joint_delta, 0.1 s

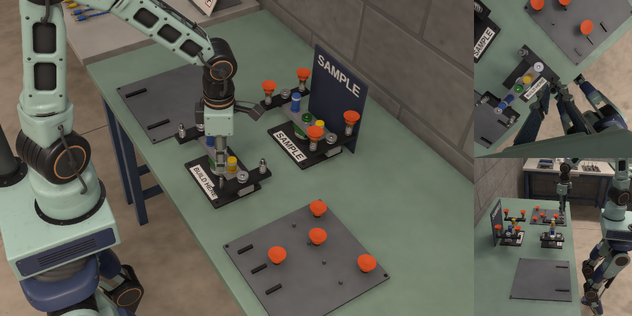R joints -23 7 -31 130 5 45 14, 368 -38 1040, 0 0 -100, -43 -90 0, 18. Torso joints 415. Base. Camera 32 -833 1935, 30 63 -72, 90 -43 0

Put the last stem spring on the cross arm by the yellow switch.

R505513503507512483489496 B500500500
